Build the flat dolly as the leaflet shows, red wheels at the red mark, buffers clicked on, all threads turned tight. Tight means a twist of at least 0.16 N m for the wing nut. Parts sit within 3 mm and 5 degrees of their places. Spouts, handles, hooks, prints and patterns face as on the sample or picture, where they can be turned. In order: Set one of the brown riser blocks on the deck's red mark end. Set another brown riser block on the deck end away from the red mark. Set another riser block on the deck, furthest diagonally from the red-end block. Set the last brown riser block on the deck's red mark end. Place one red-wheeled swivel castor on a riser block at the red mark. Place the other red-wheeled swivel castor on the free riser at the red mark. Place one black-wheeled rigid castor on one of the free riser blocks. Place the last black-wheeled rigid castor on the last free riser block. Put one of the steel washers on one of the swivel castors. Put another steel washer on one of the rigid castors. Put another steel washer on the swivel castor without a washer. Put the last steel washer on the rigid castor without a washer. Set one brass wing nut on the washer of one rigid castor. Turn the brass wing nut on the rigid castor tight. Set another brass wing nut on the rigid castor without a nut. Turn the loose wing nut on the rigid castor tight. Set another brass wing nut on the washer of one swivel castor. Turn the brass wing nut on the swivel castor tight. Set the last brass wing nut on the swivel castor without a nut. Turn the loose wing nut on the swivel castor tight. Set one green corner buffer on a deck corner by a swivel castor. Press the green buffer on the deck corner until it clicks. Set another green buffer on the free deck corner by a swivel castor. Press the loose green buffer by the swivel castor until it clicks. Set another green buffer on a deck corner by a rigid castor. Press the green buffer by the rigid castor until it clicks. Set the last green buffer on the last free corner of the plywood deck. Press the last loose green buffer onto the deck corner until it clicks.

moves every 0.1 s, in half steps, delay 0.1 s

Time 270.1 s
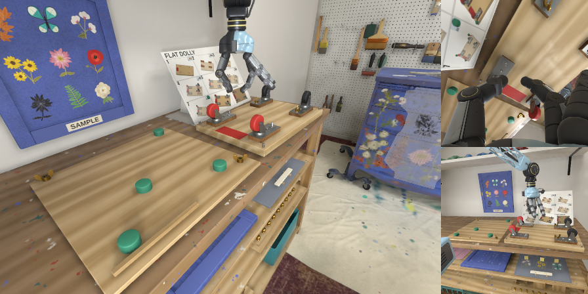C529 R509545436499600501599501488025t500474676i530625657m500523678r470622659e524424342

R407504410498432499500
R404504411498432499500
R401502414498434499500
R399502417498434499500
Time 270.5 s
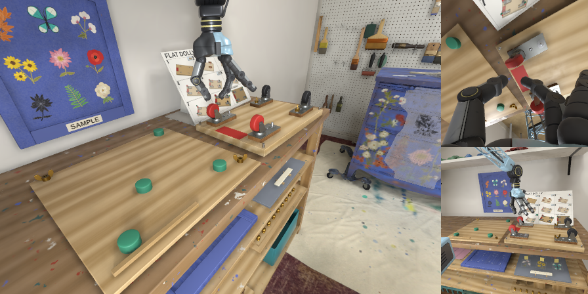C529 R490545417500600500593500536025t500474676i530625657m500523678r470622659e523417330

R396504418500432500500
R392504420500432500500
R390500423500434500500
R386502425498434499500
